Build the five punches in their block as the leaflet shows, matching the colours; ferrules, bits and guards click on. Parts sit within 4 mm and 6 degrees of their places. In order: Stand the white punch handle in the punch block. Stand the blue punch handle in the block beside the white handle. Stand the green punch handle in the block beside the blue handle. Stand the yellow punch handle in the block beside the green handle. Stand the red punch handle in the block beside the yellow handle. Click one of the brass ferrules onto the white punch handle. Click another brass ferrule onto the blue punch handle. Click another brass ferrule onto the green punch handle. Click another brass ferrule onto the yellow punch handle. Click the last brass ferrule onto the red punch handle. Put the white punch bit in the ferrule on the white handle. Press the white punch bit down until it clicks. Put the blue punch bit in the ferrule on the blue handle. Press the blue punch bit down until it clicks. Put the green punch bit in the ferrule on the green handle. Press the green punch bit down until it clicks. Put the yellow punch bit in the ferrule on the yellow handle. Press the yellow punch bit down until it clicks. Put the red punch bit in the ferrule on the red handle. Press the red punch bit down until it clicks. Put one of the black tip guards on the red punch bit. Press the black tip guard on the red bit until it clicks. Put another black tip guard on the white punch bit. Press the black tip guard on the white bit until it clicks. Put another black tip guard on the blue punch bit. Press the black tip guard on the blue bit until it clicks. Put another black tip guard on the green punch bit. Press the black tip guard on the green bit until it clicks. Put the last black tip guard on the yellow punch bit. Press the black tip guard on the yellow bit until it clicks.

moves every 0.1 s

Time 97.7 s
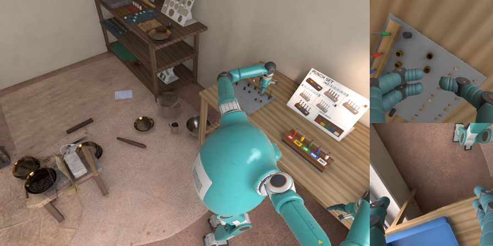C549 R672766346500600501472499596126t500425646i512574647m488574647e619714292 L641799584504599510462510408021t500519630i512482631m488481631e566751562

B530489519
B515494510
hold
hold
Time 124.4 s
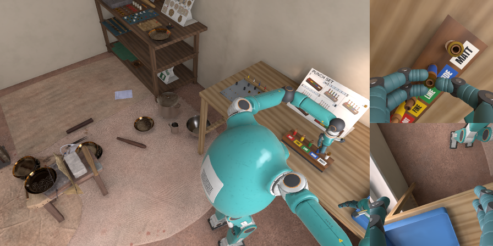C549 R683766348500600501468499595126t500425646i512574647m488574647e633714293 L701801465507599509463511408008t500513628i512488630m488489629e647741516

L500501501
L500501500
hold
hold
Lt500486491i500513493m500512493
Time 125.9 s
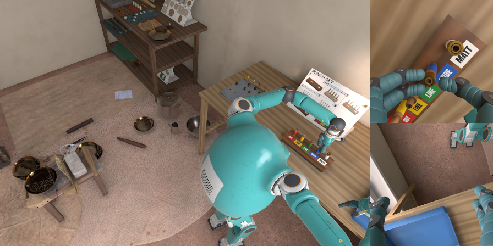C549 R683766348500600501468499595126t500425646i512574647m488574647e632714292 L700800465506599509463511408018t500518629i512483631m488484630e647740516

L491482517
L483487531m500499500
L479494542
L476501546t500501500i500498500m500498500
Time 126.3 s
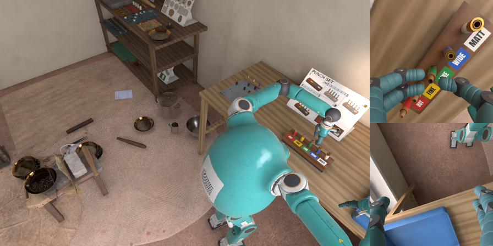C549 R683766348500600501468499595126t500425646i512574647m488574647e632714292 L695794477507599509463511408018t500518630i512483631m488483630e640736528

L475504547500499501500
L476504547i500499500
L476503547t500501500
L475504548500500501500
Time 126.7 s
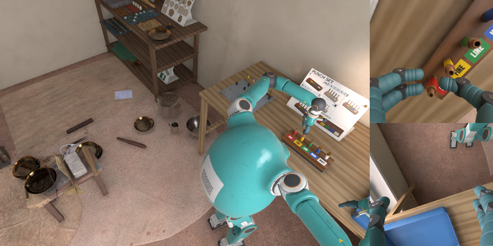C549 R683766348500600501468499595126t500425646i512574647m488574647e632714292 L685795496506599509464511407020t500519630i512482631m488482630e625736544

L476504547
L476504547
L476503547
L476503547500499501500
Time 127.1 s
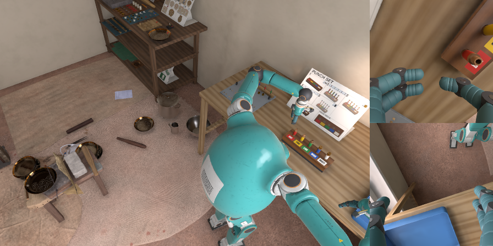C549 R683766348500600501468499595126t500425646i512574647m488574647e632714292 L673797519506599509464510407021t500520630i512482631m488482630e607734555

L476504547
L476504547
L476503547
L475503548
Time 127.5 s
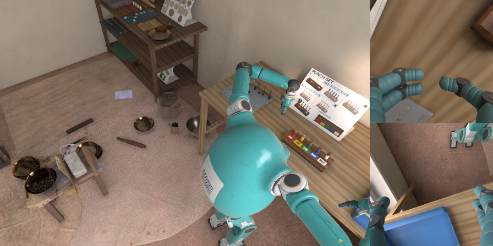C549 R683766349500600501468499595126t500425646i512574647m488574647e632714292 L664798538505599509465510407021t500520630i512482631m488482630e590730560

L475504547
L476504547
L476503547
L476503547501499501500
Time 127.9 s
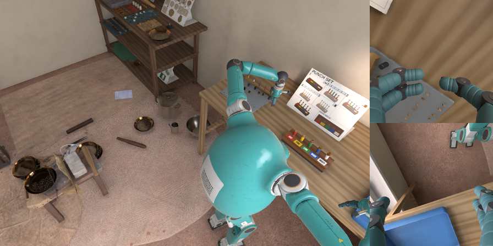C549 R683766349500600501468499595126t500425646i512574647m488574647e632714292 L653800561505600508465510407021t500520630i512482631m488482630e576726561

L476503547
L475503548
L475503548
L476503547
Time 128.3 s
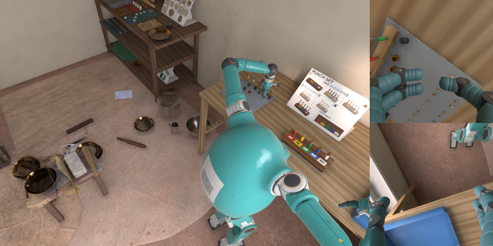C549 R683766348500600501468499595126t500425646i512574647m488574647e632714292 L642801583504600509465510407021t500520630i512482631m488482630e569724560

L476503546
L476504546e499500500
L476507546500500501500e505503501
L478511544e508509502
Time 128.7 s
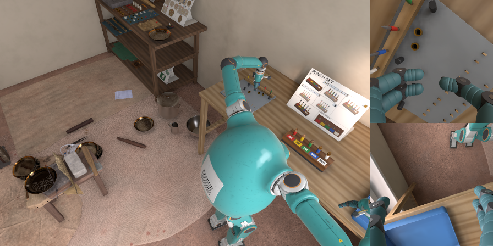C549 R683766348500600501468499595126t500425646i512574647m488574647e632714292 L632803604504600508466509407021t500520630i512482631m488482630e568724560

L485521529e507513502
L492526514e506513502
L498520506e504510501
L499513501501499500500
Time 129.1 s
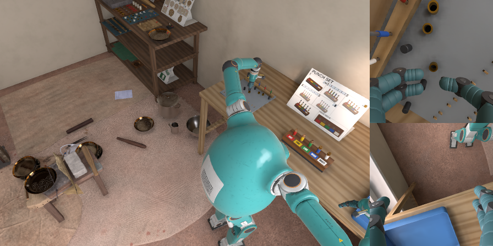C549 R683766349500600501468499595126t500425646i512574647m488574647e633715292 L627812612503600508465509407021t500520630i512482631m488482630e572730561

L500506499
hold
hold
L500507500
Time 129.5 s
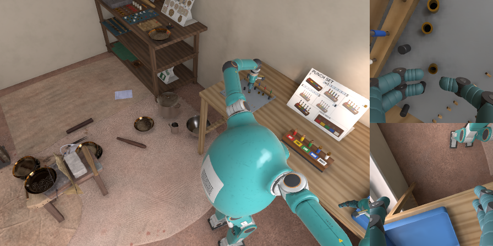C549 R683766348500600501468499595126t500425646i512574647m488574647e632715292 L627814612503600509466509406021t500520630i512482631m488482630e572730561

L500514500
L500519500501501500500
L501520500
L501516500
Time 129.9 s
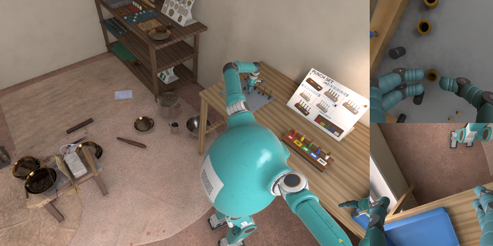C549 R683766349500600501468499595126t500425646i512574647m488574647e633715292 L628820612504599510465510407021t500520630i512482631m488482630e573734561

L500510500
hold
L500501500
Lt500495500i500504500m500504500
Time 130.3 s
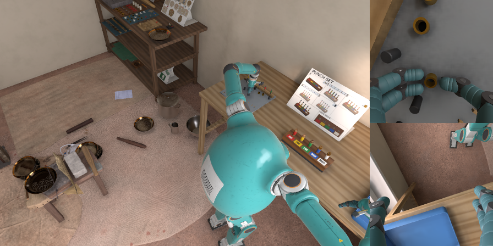C549 R683766348500600501468499595126t500425646i512574647m488574647e633715292 L628824612504599510465510407021t500520630i512482631m488482630e574735561

Li500505500m500505500
Lt500495500i500505500
Lt500497500i500505500m500505500
Lt500497500i500505500m500505500
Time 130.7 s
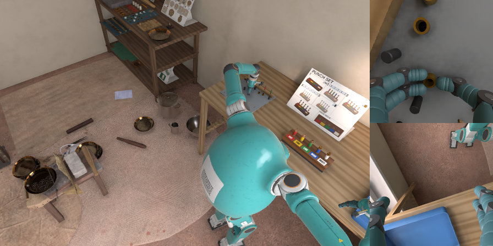C549 R683766349500600501468499595126t500425646i512574647m488574647e633715292 L628824612504599510465510407011t500515630i512486631m488486630e574735561

Lt500501499i500501499m500499500
Lt500497497i500503498m500502498
Lt500492494i500507496m500506496
Lt500489493i500509495m500509495
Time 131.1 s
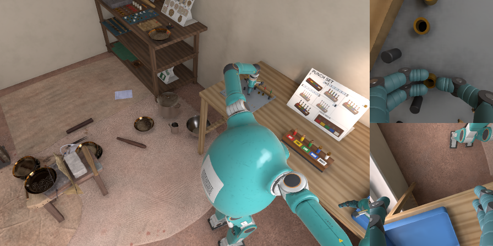C549 R683766349500600501468499595126t500425646i512574647m488574647e633715292 L628824612504599510465510407009t500514629i512488630m488488630e574735561

L500496500
L500492500t500488494i500510495m500510496
L500487500
L500484500m500510495
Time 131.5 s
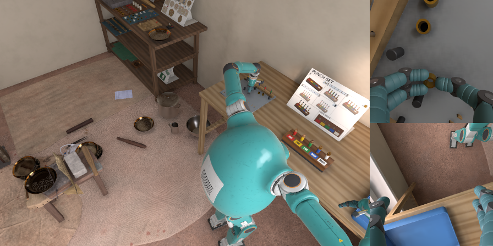C549 R683766349500600501468499595126t500425646i512574647m488574647e633715292 L628822612504599510465510407008t500513629i512489631m488488630e573734561

L500483500
L500485500
L500491500
hold
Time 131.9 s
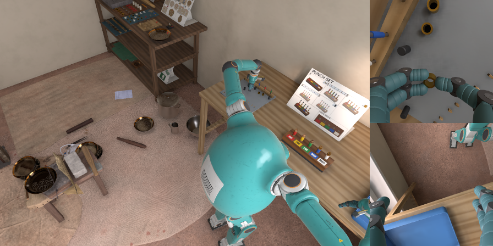C549 R683766348500600501468499595126t500425646i512574647m488574647e633715292 L628815612504599510465511407008t500513629i512488631m488488631e571731561

hold
hold
L504495491
L510490481
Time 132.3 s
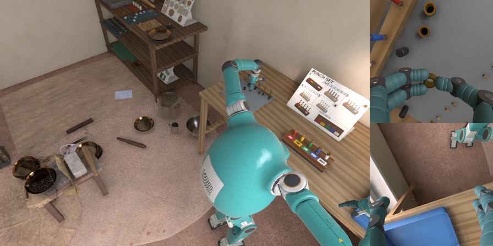C549 R683766349500600501468499595126t500425646i512574647m488574647e633715292 L628814611504599510465510407008t500513629i512488631m488488631e571730561

L515486471498500501500
L519484463497500501500
L522483457496500501500
L523483455495500502500
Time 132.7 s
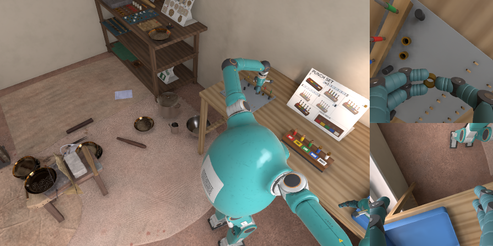C549 R683766348500600501468499595126t500425646i512574647m488574647e633715292 L637806592502600505465506406008t500513629i512488631m488488631e570726560

L523483455495500502500
L524483454495500501500
L524483453495500501500
L523483454495500502500
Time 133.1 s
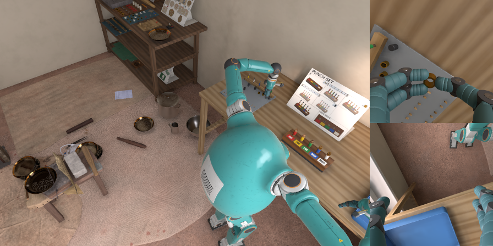C549 R683766349500600501468499595126t500425646i512574647m488574647e633715292 L646799574500600500465500406008t500513629i512488631m488488631e574725560

L523483454495500502500e520500500
L524483454495501502500e521499499
L524484454495501501500
L524486453494500501500
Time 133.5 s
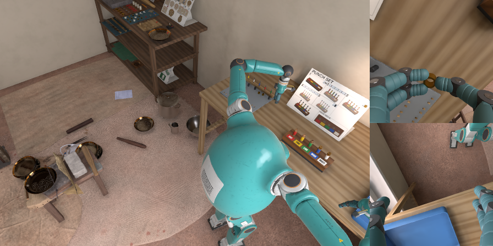C549 R683766348500600501468499595126t500425646i512574647m488574647e632714292 L657791551497600492464492407008t500513629i512488631m488488631e582726560

L524490452494500502500
L525493452495500502500
L525497452495500501500
L525499452495500501500
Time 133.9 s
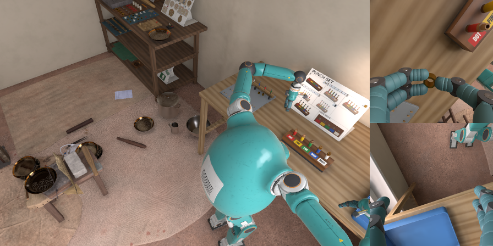C549 R683766348500600501468499595126t500425646i512574647m488574647e633714292 L668788529494599485465484408008t500513629i512488631m488488631e596729558

L524500453496500501500i500511493m500511494e535506489
L525500452496501501500e536505487
L525500451495501501500e537507484
L524501451495500502500
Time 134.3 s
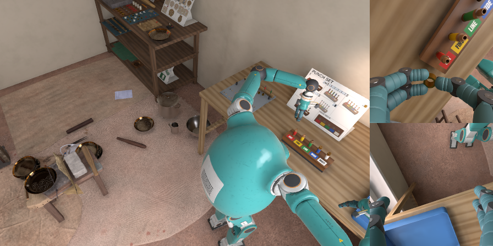C549 R683766348500600501468499595126t500425646i512574647m488574647e633714292 L678788507492597478464477409008t500513629i512488631m488488631e612733552

L525499452495500501500
L525501452495500501500
L525501452496500501500
L523502453496500501500
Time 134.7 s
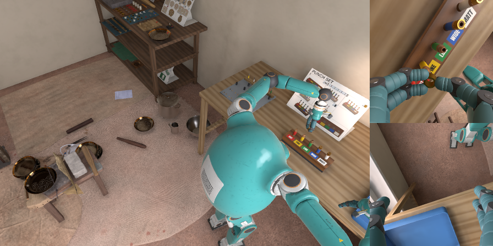C549 R683766349500600501468499595126t500425646i512574647m488574647e633714292 L689788486489595472465470411008t500513629i512488631m488488631e628736541

L518509464497500501500
L512516477498500500500
L505516490
L501512497
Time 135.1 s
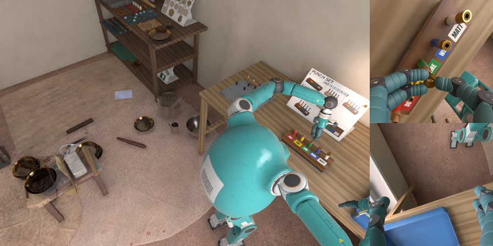C549 R683766349500600501468499595126t500425646i512574647m488574647e633714292 L693794477489595470465468412008t500513629i512488631m488488631e635740534

L500506500499500500500
hold
hold
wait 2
L499503501501500500500
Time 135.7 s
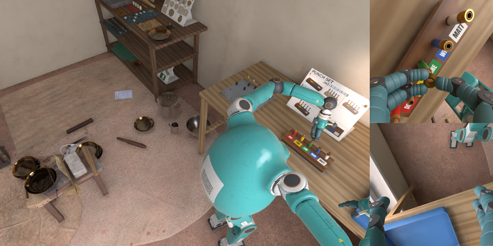C549 R683766349500600501468499595126t500425646i512574647m488574647e633714292 L693795477489594469465467412008t500513629i512488631m488488631e635741534

L499505501
L499505501
L500504501
L500503500
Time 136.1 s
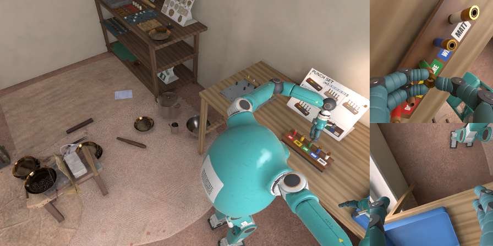C549 R683766348500600501468499595126t500425646i512574647m488574647e633714292 L693797477489595470465468412008t500513629i512488631m488488631e635742534

L499502498
L499501497504500499500
L499501497511500496500
L499500497516500494500
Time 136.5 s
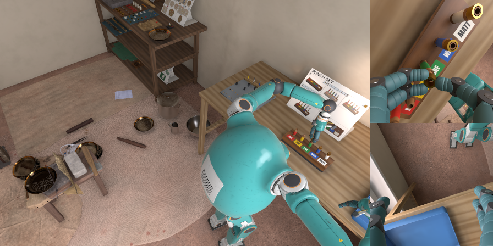C549 R683766349500600501468499595126t500425646i512574647m488574647e633714292 L692798477491597477464476410008t500513629i512488631m488488631e636740533

L499500497518500493500
L499501497518500493500
L500502497518500493500
L500502498514500495500
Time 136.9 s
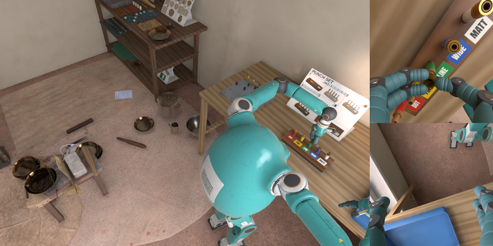C549 R683766349500600501468499595126t500425646i512574647m488574647e633714292 L692799476502600504463505407008t500513629i512488631m488488631e640735529

L500502499507500497500
L500504501
L500505502e500499500
L500506501
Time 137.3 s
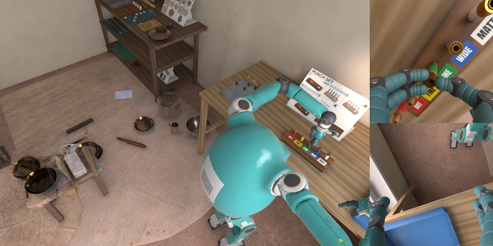C549 R683766349500600501468499595126t500425646i512574647m488574647e633714292 L692800476505599511463512408008t500513629i512488631m488488631e641734527

L500505501
L500504500
L500500500
hold
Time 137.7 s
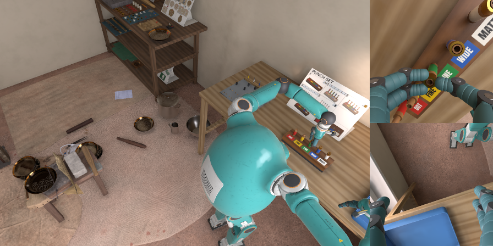C549 R683766348500600501468499595126t500425646i512574647m488574647e633714292 L692801476505599511463512408008t500513629i512488631m488488630e641734527

hold
hold
hold
hold
L500505500
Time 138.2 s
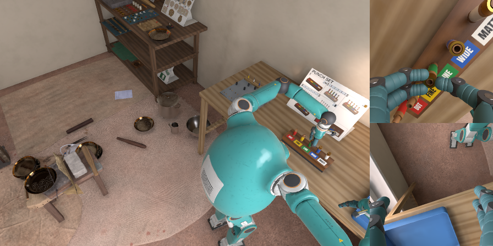C549 R683766348500600501468499595126t500425646i512574647m488574647e632714292 L692801476505599510463512408008t500513629i512488631m488488630e641734527

L500509500t500484490i500515490m500515490
L499511500500500501500t500483489i500516489m500516489
L499513501
L499513501t500482487i500516491m500516492
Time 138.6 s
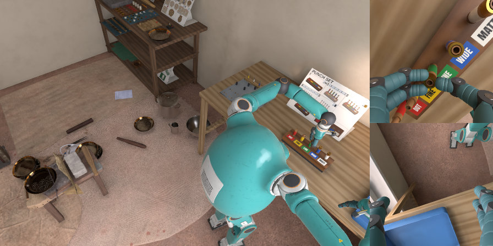C549 R682766348500600501468499595126t500425646i512574647m488574647e633714292 L693801476505599510463511408008t500513629i512488630m488488629e641735527

L499511502
L499506502
L499502502
L499501501
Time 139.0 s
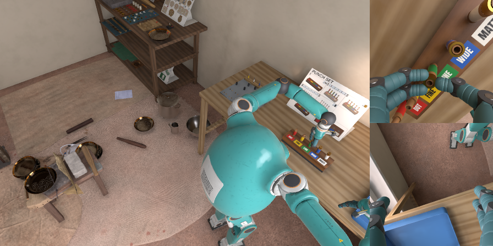C549 R683766348500600501468499595126t500425646i512574647m488574647e633714293 L692801476505599510463511408008t500513629i512488630m488488630e641735527

hold
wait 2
Lt500486491i500513493m500512493
Lt500495497i500505498m500504498
Lt500501500i500499500m500499500
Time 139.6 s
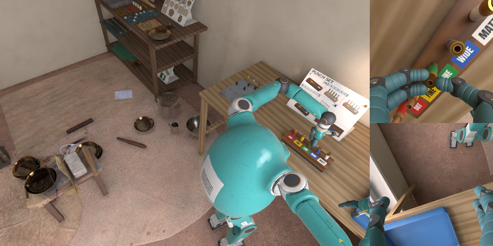C549 R683766348500600501468499595126t500425646i512574647m488574647e632714292 L692801476505599510463511408008t500513629i512488631m488488630e641735527

Lt500502500i500498500m500498500
Lt500504500i500496500m500496500
Lt500504500i500496500m500496500
hold
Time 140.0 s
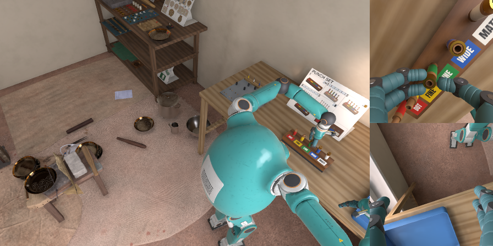C549 R683766349500600501468499595126t500425646i512574647m488574647e632714292 L692802476505599510463511408015t500517629i512485631m488485630e641735527

Li500498500
R500500500 L500498500
L500490500
L499481503
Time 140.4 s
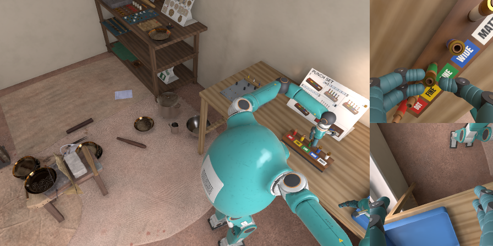C549 R683766349500600501468499595126t500425646i512574647m488574647e632714292 L692800476505599510463511408018t500518629i512483631m488483630e641734527

L494481518501497500500
L487487534501494500500
L483496544501493500500
L482502549501493500500t500501500i500498500m500498500
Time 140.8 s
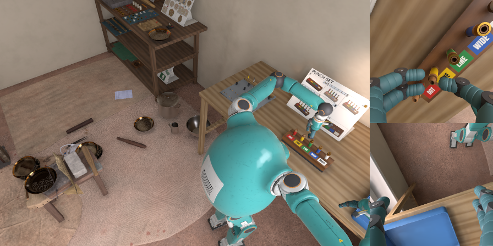C549 R683766348500600501468499595126t500425646i512574647m488574647e632714292 L688794489504599512470513405018t500518629i512483631m488483630e633730536

L482505550501492501500
L482504550502492501500t500501501
L482504549502492500500
L482504549502492500500
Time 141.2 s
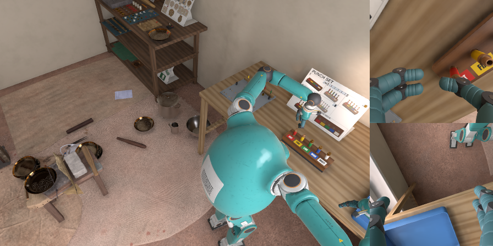C549 R683766348500600501468499595126t500425646i512574647m488574647e632714292 L680796512503599514482515403021t500519630i512481631m488481630e618729548

L481504549502493501500
L481505550502492501500e468494515
L482505550502492500500e468493513
L482504550502492500500
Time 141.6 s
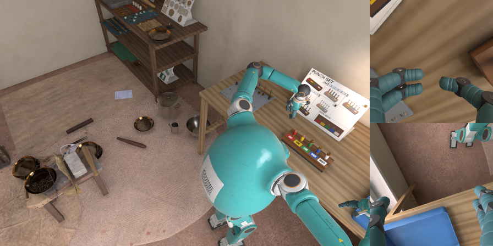C549 R683766349500600501468499595126t500425646i512574647m488574647e632714292 L672797534500599517493517402021t500520630i512481631m488481630e604727555

L482504550502492500500
L482504550501492500500
L482504550501492500500
L481504549502492500500
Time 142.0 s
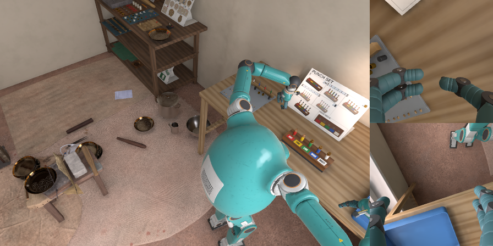C549 R683766349500600501468499595126t500425646i512574647m488574647e632714292 L664799556498598518506519402021t500520630i512481631m488481630e593726558

L481504549502493500500
L481504550502492500500
L482504550502492500500
L482504549502492500500
